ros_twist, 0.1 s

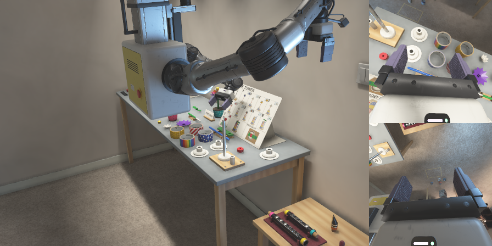R 386 -473 607, 0 0 -100, 0 -100 0, 94. L 446 277 216, -83 -23 -51, -26 96 0, 94. Base. Camera -429 -1286 834, 36 85 -37, 91 -41 -7

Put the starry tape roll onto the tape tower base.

right_twist: {linear: {x: 0.000, y: 0.000, z: 0.000}, angular: {x: 0.00, y: 0.00, z: 0.00}}
right_gripper: {position: 0.094}
left_twist: {linear: {x: -0.057, y: 0.115, z: -0.196}, angular: {x: -0.02, y: 0.12, z: 0.04}}
left_gripper: {position: 0.094}
cmd_vel: {linear: {x: 0.000, y: 0.000}, angular: {z: 0.00}}
